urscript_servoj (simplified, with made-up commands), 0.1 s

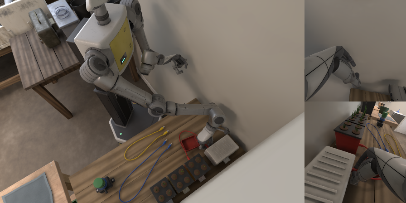R joints 46 3 -14 42 -11 -103 159, 706 -275 880, 32 -13 -94, -69 -71 -14, 0, tips 18 40 121, 19 63 123, 7 49 67, -11 47 60. L joints 12 1 -59 130 -58 -111 118, 463 59 1145, 77 -28 -57, -34 -94 0, 13, tips 16 -30 122, 18 -71 123, 7 -47 80, -11 -43 71. Torso joints 882. Base. Camera 580 -657 2023, -23 45 -86, 94 32 -9
right: servoj([0.7985, 0.0474, -0.2522, 0.7287, -0.1833, -1.7949, 2.7814])
right: rq_move(255)
right: set_thumb([0.018, 0.040, 0.121])
right: set_index([0.019, 0.063, 0.123])
right: set_middle([0.007, 0.049, 0.067])
right: set_ring([-0.011, 0.047, 0.060])
left: servoj([0.2097, 0.0107, -1.0289, 2.2610, -1.0144, -1.9457, 2.0567])
left: rq_move(223)
left: set_thumb([0.016, -0.030, 0.122])
left: set_index([0.018, -0.071, 0.123])
left: set_middle([0.007, -0.047, 0.080])
left: set_ring([-0.011, -0.043, 0.071])
set_torso([0.882])
set_base([0.000, 0.000, 0.0000])

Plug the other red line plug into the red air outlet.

right: servoj([0.8142, 0.0548, -0.2505, 0.7000, -0.1762, -1.7767, 2.7805])
right: set_thumb([0.021, 0.066, 0.109])
right: set_index([0.025, 0.037, 0.106])
right: set_middle([0.007, 0.048, 0.068])
right: set_ring([-0.011, 0.046, 0.060])
left: servoj([0.2118, 0.0091, -1.0262, 2.2554, -1.0112, -1.9443, 2.0579])
left: rq_move(224)
